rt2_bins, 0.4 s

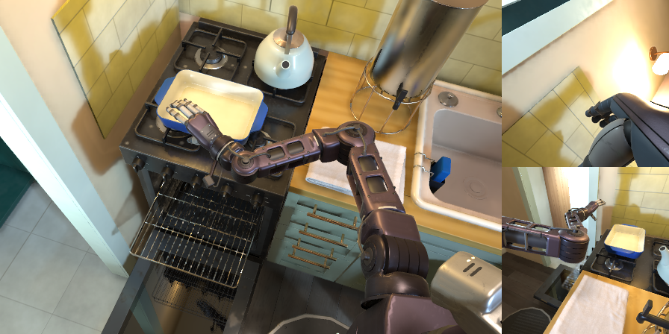R 527 -488 1093, 67 -52 -54, 46 -28 84, 81, tips 13 -10 103, 18 89 104, 3 90 105, -11 90 102, -24 88 86. Camera 351 84 1869, -1 -52 -85, -99 -10 7

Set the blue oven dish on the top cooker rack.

0 104 112 87 139 155 82 0 128 128 128 128 128 128 128 128 128 128 128 128 128 128 128
